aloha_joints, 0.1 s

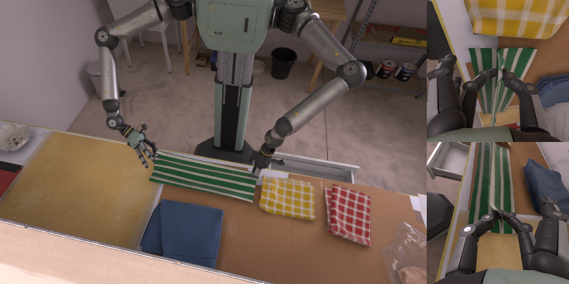R joints 62 60 -111 77 -5 43 109, 526 -267 948, 21 83 -52, 92 2 40, 0, tips 0 -5 144, 23 78 145, 0 7 148, -23 87 141. L joints 82 44 -119 98 -40 -11 -41, 525 200 929, 18 -21 -96, 98 0 18, 0, tips 0 10 146, 23 -78 145, 0 -6 148, -23 -78 145. Torso joints 926. Base. Camera 1174 148 1979, -59 -13 -79, -21 98 1
[1.430, 0.767, -2.084, 1.712, -0.694, -0.189, -0.724, 0.00, 0.000, 0.010, 0.146, 0.023, -0.078, 0.145, 0.000, -0.006, 0.148, -0.023, -0.078, 0.145, 1.085, 1.045, -1.934, 1.342, -0.082, 0.751, 1.895, 0.00, 0.000, -0.005, 0.144, 0.023, 0.078, 0.145, 0.000, 0.007, 0.148, -0.023, 0.087, 0.141, 0.926, 0.000, 0.000, 0.000]

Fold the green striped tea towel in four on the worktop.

[1.442, 0.763, -2.074, 1.698, -0.699, -0.183, -0.729, 0.00, 0.000, -0.016, 0.130, 0.023, -0.078, 0.145, 0.000, 0.032, 0.121, -0.023, -0.079, 0.144, 1.112, 1.023, -1.921, 1.305, -0.114, 0.773, 1.907, 0.00, 0.000, 0.018, 0.130, 0.023, 0.078, 0.145, 0.000, -0.033, 0.121, -0.023, 0.088, 0.140, 0.926, 0.000, 0.000, 0.000]
